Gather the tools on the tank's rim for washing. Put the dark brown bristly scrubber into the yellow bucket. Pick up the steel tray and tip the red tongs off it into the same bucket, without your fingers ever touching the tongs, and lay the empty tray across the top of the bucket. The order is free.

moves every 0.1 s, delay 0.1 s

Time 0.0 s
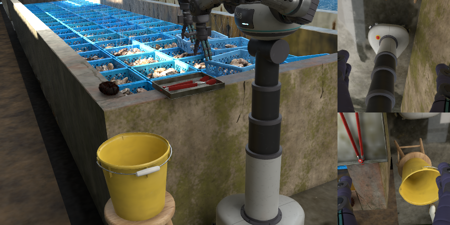C522 R517576629500600500541500409084t500450596i508549597m492549597e543489650 L526581574500600500459500591083t500550596i508451597m492451597e554521530

hold
Rt500498499i500502499m500502499
Rt500491495i500509495m500509495
Rt500483489i500517489m500517489
Rt500480485i500521485m500521485
Rt500485487i500516487m500516487
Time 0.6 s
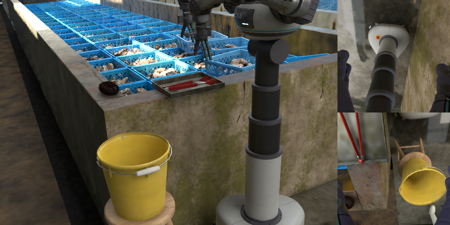C522 R517576629500600500541500409084t500438589i508560591m492560591e543489650 L526581574500600500459500591083t500550596i508451597m492451597e554521530

hold
hold
hold
R499499500501499500500 L501499498
R495498499504495501500t500503503i500499500m500499500 L505497488500496498500
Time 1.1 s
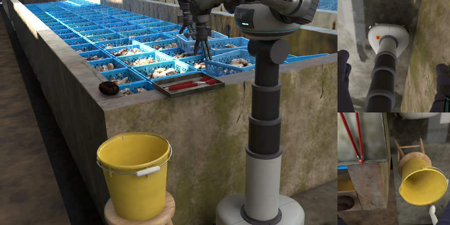C522 R517576629500600500541500409084t500427579i508570583m492570583e543489650 L526581574500600500459500591083t500550596i508451597m492451597e554521530

R490497498507491501500t500507506i500496503m500496503 L509493476499492496500
R486496497509488501500t500510508i500493505m500493505 L514490463498489494500
R483495497511486502500t500510508i500494504m500494504 L517488456498487493500
R482494497511485502500t500505504i500496502m500496502 L519487453499486494500
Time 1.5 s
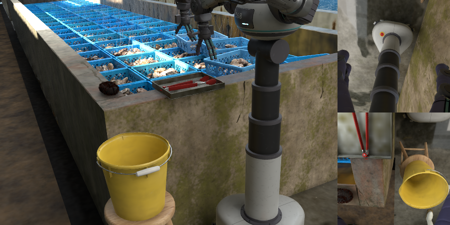C522 R512575628498600509552509415084t500433584i508565588m492565588e541489645 L529579564506600499450504586083t500550596i508451597m492451597e558519522

R482494497511485502500i500499499m500499499 L521487452499486495500
R482494498512485502500t500502501i500513488m500513488 L522487452499487496500
R482493499512485501500t500506504i500509493m500509493 L523487452499487497500
R481493499511486501500t500500501i500511490m500511490 L524486452498488498500
